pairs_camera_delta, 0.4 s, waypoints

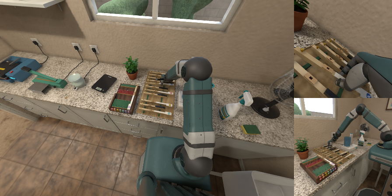R 139 -140 944, -15 54 83, 15 -82 56, 1, tips 15 34 124, 16 57 126, 6 44 70. Base. Head 10 56. Camera 757, 0 -56 -83

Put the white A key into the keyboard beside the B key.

position x=+0 y=-28 z=-41 rotation rx=+0.0 ry=+0.2 rz=+0.0 grip=-1 thumb thumb_x=+2 thumb_y=+10 thumb_z=-3 index index_x=+1 index_y=-11 index_z=-4 middle middle_x=+0 middle_y=+0 middle_z=-4 | base forward=+0 left=+0 turn_left=+0.0
